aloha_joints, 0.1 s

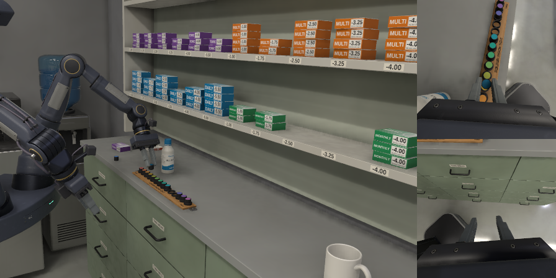R joints 13 16 -4 101 13 46 103, 489 -276 96, 32 38 -87, 76 -65 0, 42. L joints -25 27 -47 102 41 44 91, 521 243 75, 37 -35 -86, -69 -73 0, 21. Torso joints 522. Camera 941 -1275 548, -12 97 -23, 99 13 4
[-0.428, 0.475, -0.817, 1.776, 0.711, 0.771, 1.593, 0.19, 0.223, 0.274, -0.069, 1.772, 0.231, 0.807, 1.798, 0.38, 0.522]

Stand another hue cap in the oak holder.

[-0.475, 0.581, -0.780, 1.677, 0.744, 0.758, 1.688, 0.09, 0.224, 0.274, -0.069, 1.771, 0.232, 0.808, 1.797, 0.38, 0.522]
